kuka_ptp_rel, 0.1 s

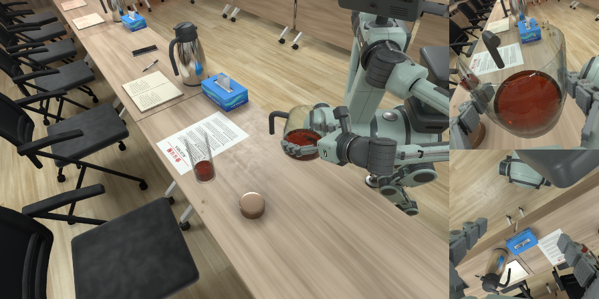R joints 162 10 -106 68 -23 115 -116, 333 10 470, 0 0 -100, 0 100 0, 116. L joints 96 131 -84 109 151 -76 109, 318 477 169, 63 -66 -41, -73 -69 0, 108. Torso joints 217. Camera 342 1063 697, 23 -68 -70, -97 -21 -12

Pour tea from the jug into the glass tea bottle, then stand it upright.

R: PTP_REL {A1 0.04, A2 0.05, A3 0.01, A4 0.05, A5 0.01, A6 0.00, A7 0.02}
L: PTP_REL {A1 0.13, A2 0.90, A3 -3.26, A4 0.39, A5 -0.48, A6 -0.20, A7 -3.14}
L: GRIP(98.3)
